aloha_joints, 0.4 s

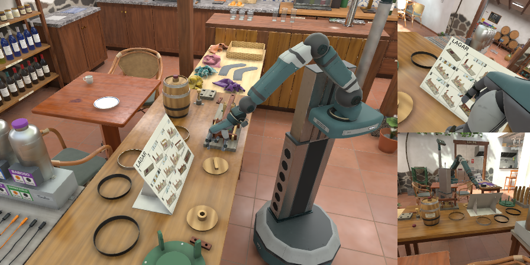R joints 95 37 101 -1 25, 29 -642 244, 24 -17 -96, -42 -91 5, 32, tips 16 14 124, 15 80 125, 7 43 74. Torso joints 758. Base. Camera 983 -1047 1049, -78 26 -57, 32 95 0
[1.661, 0.646, 1.757, -0.012, 0.434, 0.33, 0.016, 0.014, 0.124, 0.015, 0.080, 0.125, 0.007, 0.043, 0.074, 0.758, 0.000, 0.000, 0.000]

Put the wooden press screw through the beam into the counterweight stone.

[1.663, 0.647, 1.756, -0.012, 0.434, 0.34, 0.016, 0.014, 0.124, 0.015, 0.080, 0.125, 0.007, 0.043, 0.074, 0.758, -0.035, 0.000, -0.017]
